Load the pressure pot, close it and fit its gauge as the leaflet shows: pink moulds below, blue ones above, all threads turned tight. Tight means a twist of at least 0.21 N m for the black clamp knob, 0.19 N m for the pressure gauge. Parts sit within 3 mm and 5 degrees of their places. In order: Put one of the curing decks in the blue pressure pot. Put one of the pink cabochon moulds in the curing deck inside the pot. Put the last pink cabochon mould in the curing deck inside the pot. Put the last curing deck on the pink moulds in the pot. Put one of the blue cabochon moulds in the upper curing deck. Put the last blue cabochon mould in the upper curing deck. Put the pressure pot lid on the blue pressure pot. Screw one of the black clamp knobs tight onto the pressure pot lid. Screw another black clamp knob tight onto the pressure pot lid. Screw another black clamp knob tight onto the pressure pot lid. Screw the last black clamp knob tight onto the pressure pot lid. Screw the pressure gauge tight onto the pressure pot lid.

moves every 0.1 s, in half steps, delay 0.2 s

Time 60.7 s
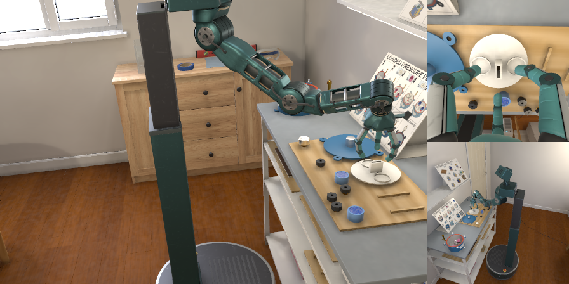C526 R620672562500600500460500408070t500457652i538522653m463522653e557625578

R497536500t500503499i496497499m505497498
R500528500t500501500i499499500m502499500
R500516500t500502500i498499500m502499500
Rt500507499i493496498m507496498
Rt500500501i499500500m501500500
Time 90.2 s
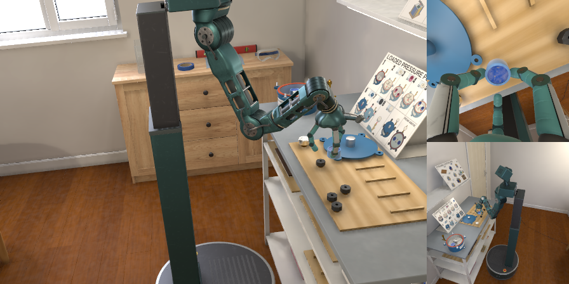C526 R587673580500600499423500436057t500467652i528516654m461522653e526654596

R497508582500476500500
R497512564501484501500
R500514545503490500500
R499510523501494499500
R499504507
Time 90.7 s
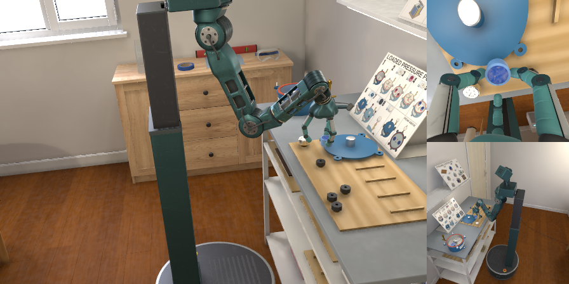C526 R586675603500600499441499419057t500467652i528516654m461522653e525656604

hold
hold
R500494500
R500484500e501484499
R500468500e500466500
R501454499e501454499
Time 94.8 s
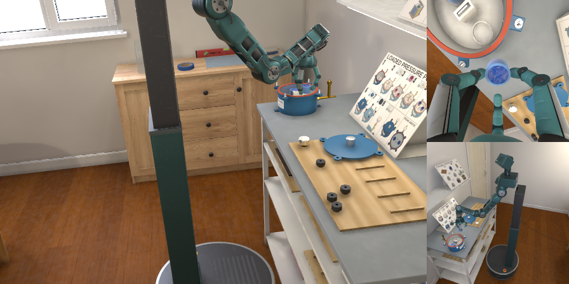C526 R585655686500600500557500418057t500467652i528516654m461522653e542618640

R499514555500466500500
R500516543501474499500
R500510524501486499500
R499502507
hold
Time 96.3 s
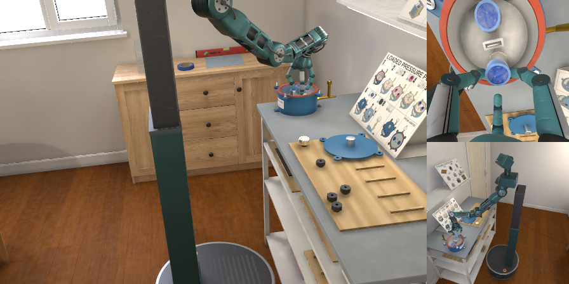C526 R585663703500600500581501441057t500467652i528516654m461522653e547607652

R500528500
R501522499
R501516499
R500510500
R500508500
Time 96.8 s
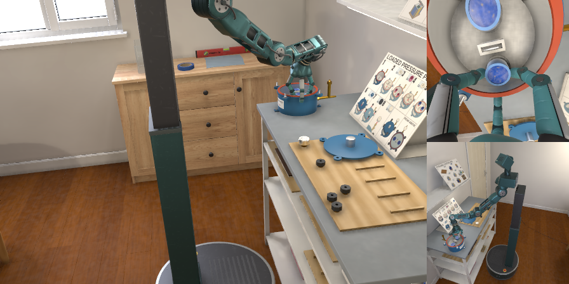C526 R585672703500600500581500441057t500467652i528516654m461522653e548607652

R500506500
R500504500
hold
hold
Rt500500501i497498499
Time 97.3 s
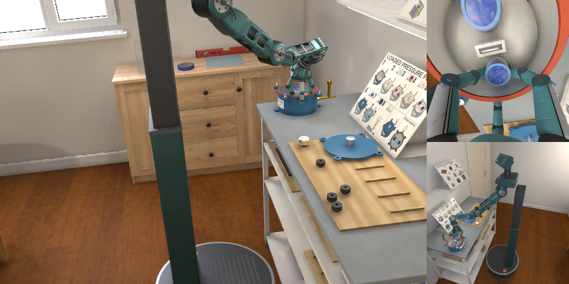C526 R585674703500600500581500441057t500467652i528516654m461522653e548606653

R500498500t500500501i499499500
R500496500t500500499i501500500
R499494499t500500499i502501500m499501500
R499478499t500499499i502501500m498501500
R499458499t500498500i502501500m497502500
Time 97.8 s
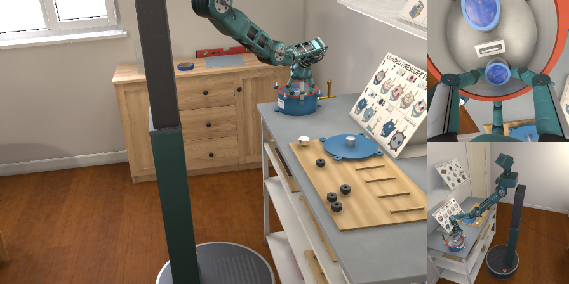C526 R585674703500600500581500441059t500466653i529517654m461522653e548607653

R503436497500504500500t500493500i505503499m494503500
R504424490500508500500t500491500i510506499m494503500
R512424465500520500500i508504499m497502500
R518440441499532501500m501500500
R522466426500540503500m503498500
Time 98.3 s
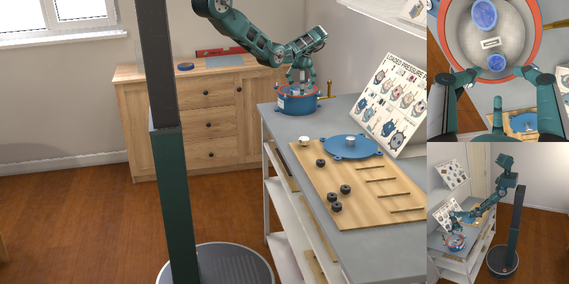C526 R586660701501600500579499438074t500458652i536521654m455526653e547608651

R524486425500540500500i500500499m504498500
R523500429500540500500m504498500
R522506436499538501500m504498500
R520510441499538501500
R519512442499540499500
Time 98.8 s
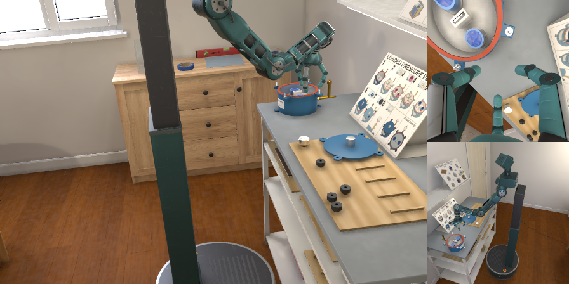C526 R591653683500600500553500415074t500456652i539522652m459524653e545616640

R519512442499540499500
R518510444500540500500
R516510445500540500500
R517510448500538500500
R517510448500538500500
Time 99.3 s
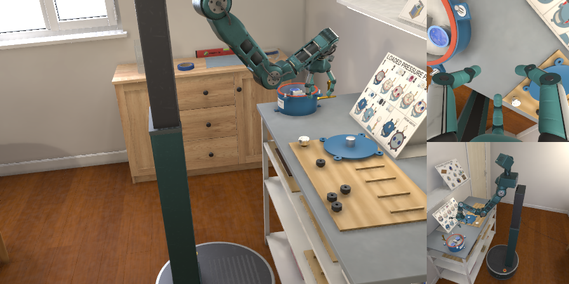C526 R596656668500600500520500402073t500456652i539522652m461523653e542621630

R517510448499538499500
R517510448499538499500
R517510448500540500500
R517510448500540500500
R517510448499538499500
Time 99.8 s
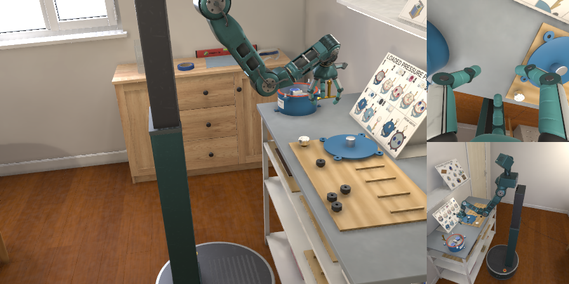C526 R600659654500600500485500401073t500456652i539522652m461523653e538625623

R517510448499538499500
R518510446500540500500
R518512444500540500500
R518512441499538499500
R519512439499538499500
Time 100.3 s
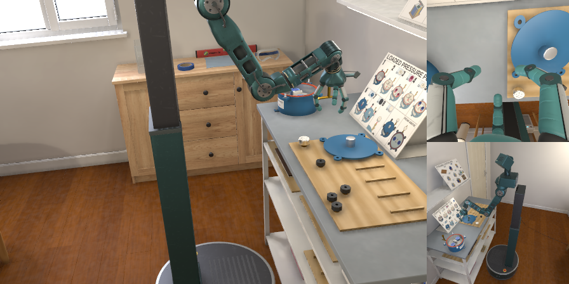C526 R604661640500600500451500413073t500456652i539522652m461523653e535627618

R519512439500538500500
R520514435500540500500
R521514431499540499500
R524518428499538499500
R523522429500534500500
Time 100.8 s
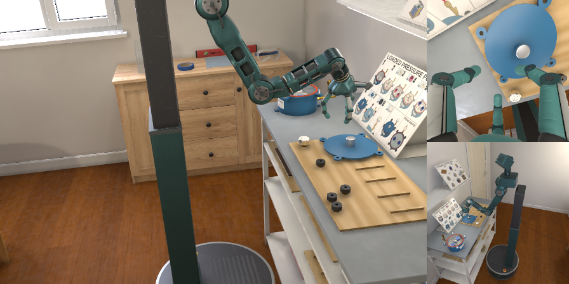C526 R609665624500600500424500435073t500456652i539522652m461523653e533628613

R519524439500526500500
R513522455497518500500
R507514477499510499500
hold
hold
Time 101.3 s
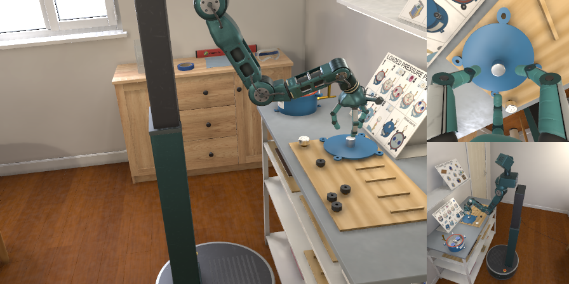C526 R613670609500600500410500456073t500456652i539522652m461523653e534628609

hold
hold
R501516501t500502500i498499500m503498500
R503534503t500508500i493496500m507496500
R503544503t500502500i497498500m503498499
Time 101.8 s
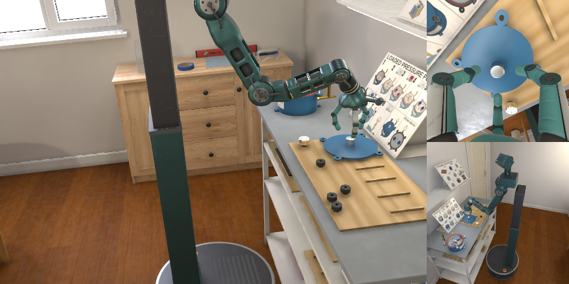C526 R614671609500600500410500456073t500456652i539522652m461523653e534628608

R501542501t500509498i488493497m512493497
R500536500t500503500i497498500m503498500
R500528500t500504501i497498501m503498501
R500516500t500503500i496498500m504498500
Rt500512497i484491495m516491495
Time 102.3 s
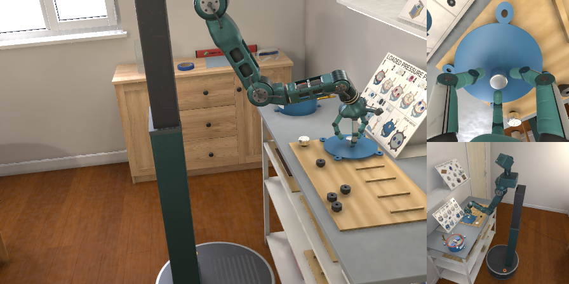C526 R614681609500600500410500456053t500464652i530517651m470517652e533628609

Rt500501500i501500500m499500500
Rt500497501
Rt500498502i505503503m497501503
Rt500507501i502501501m507496501
Rt500511500m510494500
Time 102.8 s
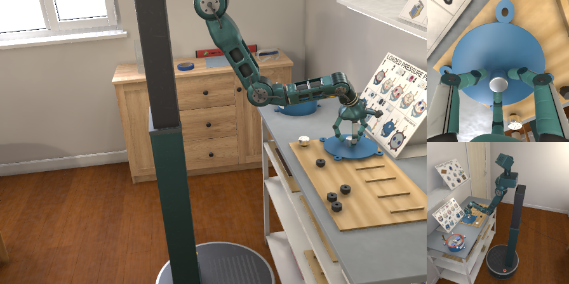C526 R614682609500600500410500456048t500467652i528516652m472516652e533628609

Rt500512500m510494500
Rt500503499i493496499m504498499
Rt500507496i485491495m511494494
R499500499t500512493i479488491m518490489
Rt500513494
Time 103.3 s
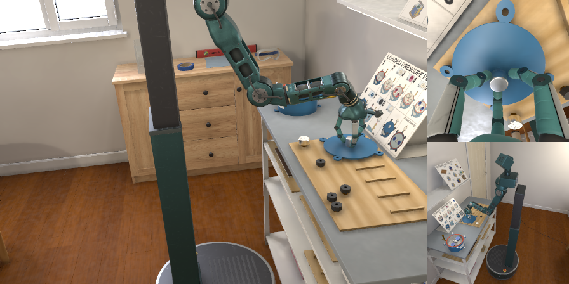C526 R614682609500600500410500456033t500477653i525514652m481511653e533628609

R500494500
R500478503500498500500
R498460509500496500500t500513494i484491492m517490490
R493442529500490500500t500515493i482489491m519488488
R485434551500484500500t500517492i479488489m522487486
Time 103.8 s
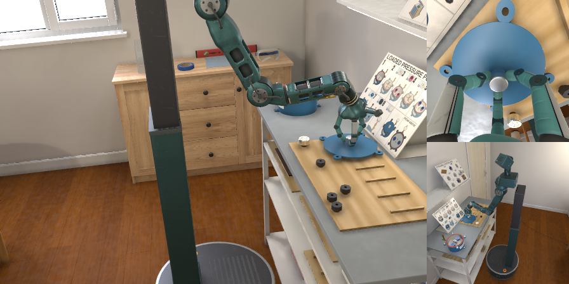C526 R614680609500600500410500455028t500478651i521512651m482510652e532628609

R479438575500476500500t500518491i478487488m523486485
R473448591500470500500m523486485
R471460600500464500500m523486485
R472466598500462500500
R472472592501460501500
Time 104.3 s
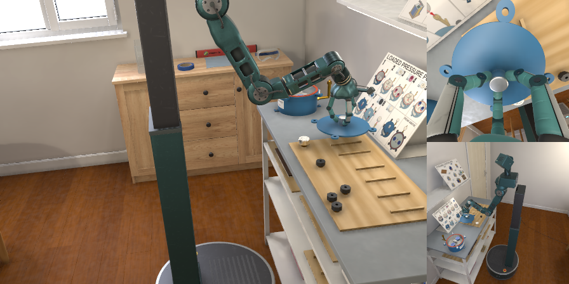C526 R609666626500600500421500439027t500479651i521512651m483510651e532629613

R474472589501460501500
R474474584501462501500m522486485
R474474584500462500500m522486485
R477476581500462500500m522485485
R477476581501462501500m522485485
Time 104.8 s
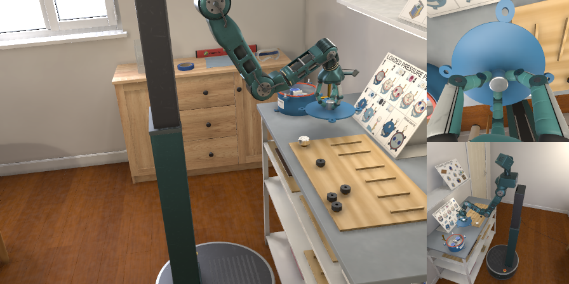C526 R603660650500600500447500415027t500479651i521512651m483510651e534627621

R476476578501462501500m522485485
R476476578500462500500m522485485
R475476579500462500500m522485485
R475476582501462501500i478487487m522485485
R475474582503460500500m522485485
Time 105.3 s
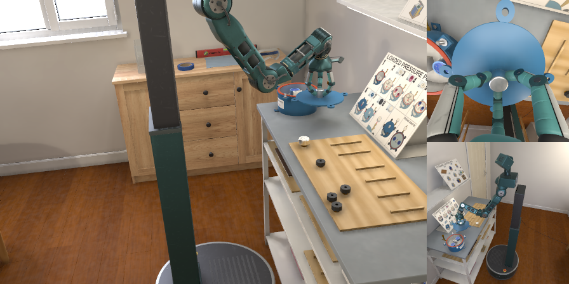C526 R597655671500600499479499402027t500479651i521512651m483510651e537624630

R474474584501460499500m522485485
R474472587500462500500i478487487m522485485
R473472591501462501500i478487487m521485485
R472476598501462501500i478486487m521485485
R469486601500464500500i478486487m521485485
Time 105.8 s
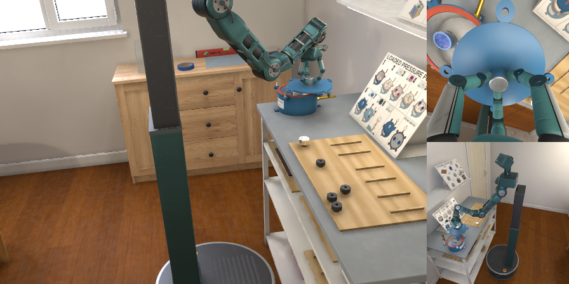C526 R591649693500600499514499401027t500479651i521512651m483510651e542617641

R472504592501470499500i478486487m521485486
R475522577501476499500i478486487m521485486
R485534548501482501500i478486487m521484486
R494534522501488501500i478486487m521484486
R500522503i478486487m521484486
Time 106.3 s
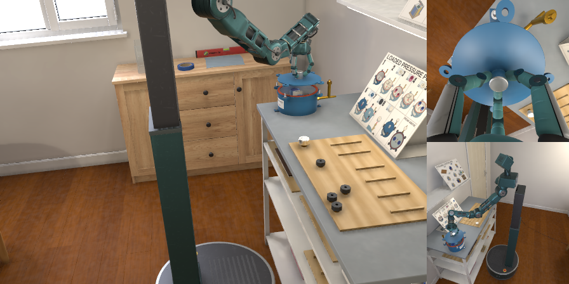C526 R585651717500600499541499409027t500479651i521512651m483510651e544607656

R499506499i478486487m521484486
R499496499501500499500i478486487m521484486
Ri478486487m521484486
R499496499i478486487m521484486
R497504497501500499500i478486487m521484486
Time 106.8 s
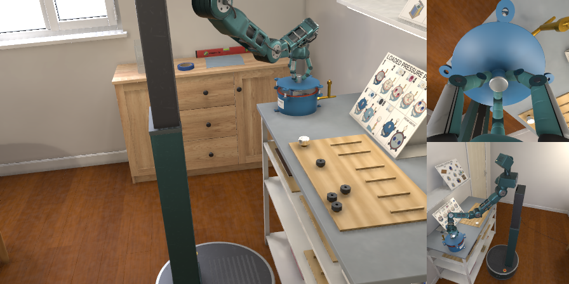C526 R584655718500600500544500410027t500479651i521512651m483510651e544606658

R496510496503500497500i478486487m521484486
R496510496503500497500i478486487m520484486
R497506497i478486487m520484486
R499504499i478486487m520483486
R500506500i478486487m520483486
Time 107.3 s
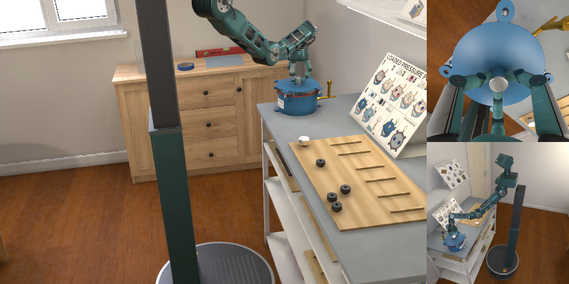C526 R584658718501600501544500410027t500479651i521512651m483510651e543608657

R500508500i478486487m520483486
R500508500i478486487m520483486
R500508497i478486487m520483486
R499506499i478486487m520483486
R499506499i479486487m520483486
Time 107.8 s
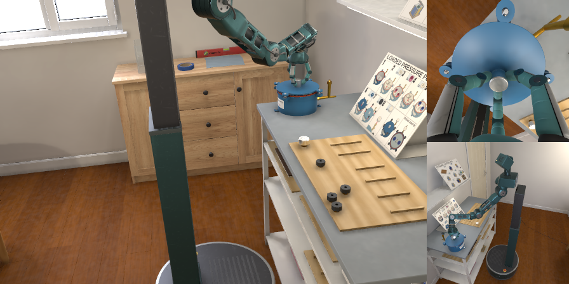C526 R584661718501600501544500410027t500479651i521512651m483510651e543608657

R500504500i479486487m520483486
Ri479486487m520483486
Ri479486487m520483486
R499498499i479486487m520483486
Ri479486487m520483486
R499502499t500513494i484489491m516487490
Rt500505498i494496497m505495497
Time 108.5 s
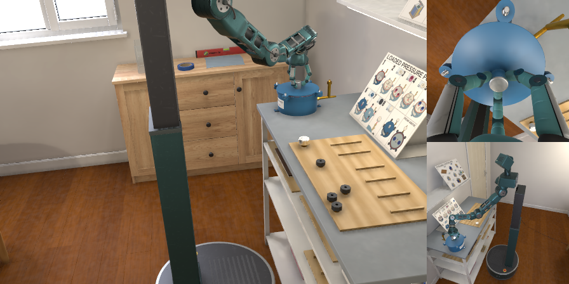C526 R584663718501600501544500410027t500479651i521512651m483510651e543608656

R499500499t500499500i501500500m499500500
R499498499500500500500t500499500
R500494500t500498500i501501500m499501500
R500480497t500498500i501501500m498501500
R500460494t500494500i505503500m493504500
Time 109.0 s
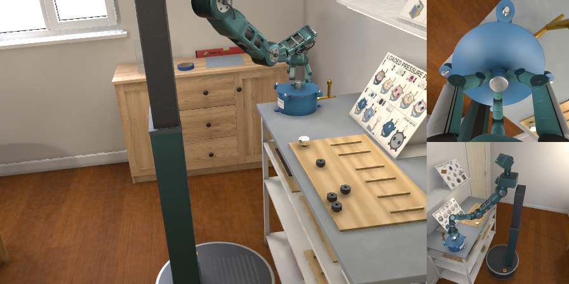C526 R584662718502600501544500410031t500477652i523513651m481511652e543608656

R500448473500504500500t500491500i508504500m490506500
R500450446500510500500t500492501i506503501m492505501
R499468416500514500500
R499486395499518501500
R500504385499522501500t500499500
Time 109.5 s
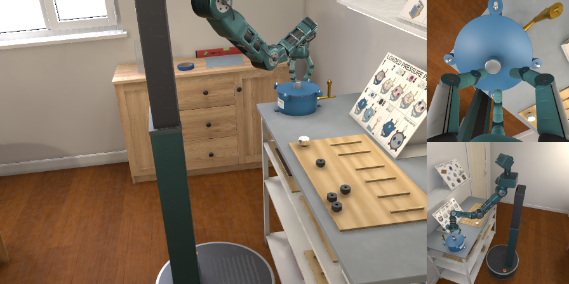C526 R583652711502600502540501408050t500467652i529517652m472516652e542611653

R500512385499526501500
R499518387499528501500
R499518387499528501500
R499518387499530501500
R500518388499530501500
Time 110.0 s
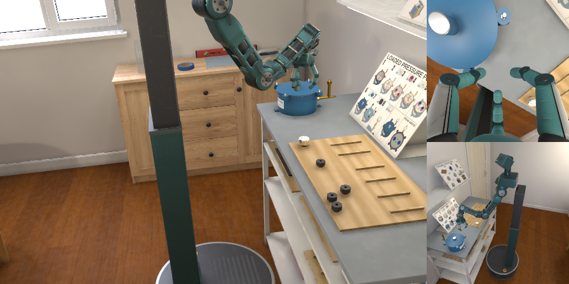C526 R583654681502600502519501402052t500466652i530517652m471517653e535624636

R500518388499532501500
R500516388499534501500
R499516387499534501500
R499518387499534501500
R500518388497532500500
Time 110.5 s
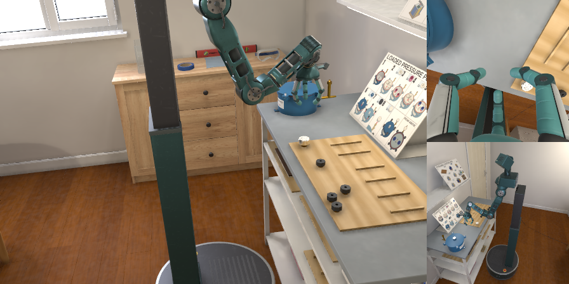C526 R582658652501600502491502400052t500466652i530517652m471517653e525631621

R500518388497532500500
R500516388497532500500
R499516387499530501500
R499516387499530501500
R499518387497528500500
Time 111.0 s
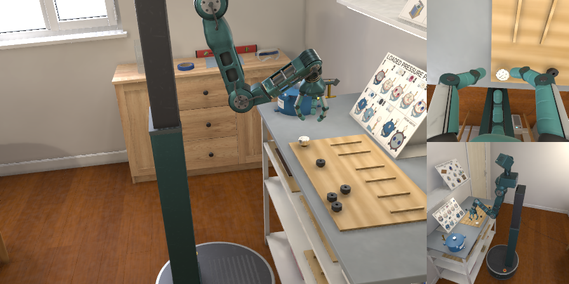C526 R581662623501600501462501407052t500466652i530517652m471517653e516634612

R500518388497526500500
R500518391497524500500
R501520399497520500500
R499522411497514500500
R500522431500510500500
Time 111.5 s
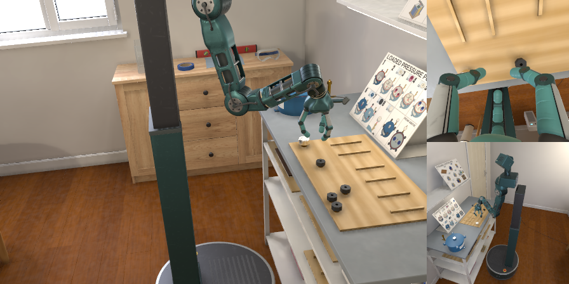C526 R581667594500600501441501419052t500466652i530517652m471517653e514634605

R501520453500508500500
R501514477
hold
R500500500
hold
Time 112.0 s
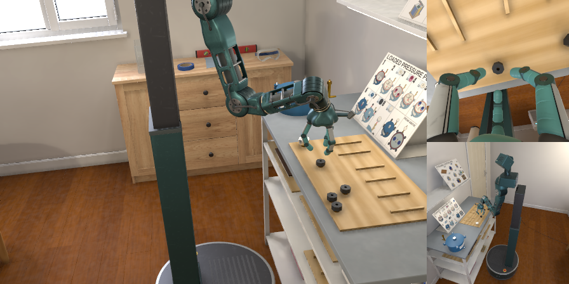C526 R580672580500600501435501424052t500466652i530517652m471517653e516633600

R499502501t500503500i498499500m503498500
R499514501t500502500
R500528500t500507498i492495498m509495497
R500540500t500502500i497499500m501499500
R499544501t500505499i494497499m506496498
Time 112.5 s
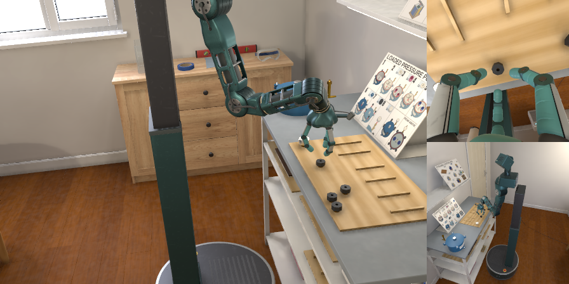C526 R580674580500600500436500424047t500468652i528516652m473515653e515633601

R499544501t500499501i501501501m497502501
R500538500
R500530500
R500522500
R500512500
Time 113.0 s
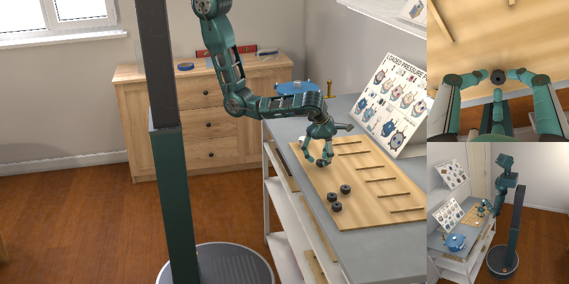C526 R580684580500600500436500424042t500471652i525515652m475514652e514634602

R500504500
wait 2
Rt500505500i496498500m504498500
Rt500511500i491495500m509495500
Rt500511500i490494500m510494500
Rt500502499i497498499m502499499
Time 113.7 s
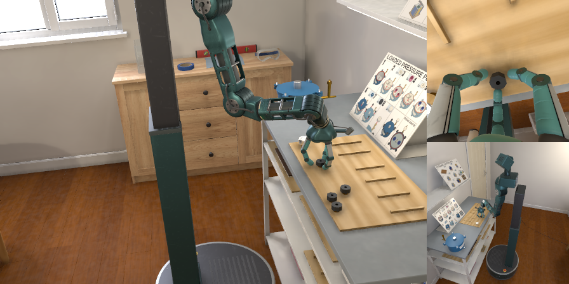C526 R580687580500600500436500424042t500471652i525515652m475515652e513634602

Rt500505497i492496496m507496496
Rt500510495i487493493m512493494
R500490503i488493494m511494495
R502472504t500509496
R504456520500496500500
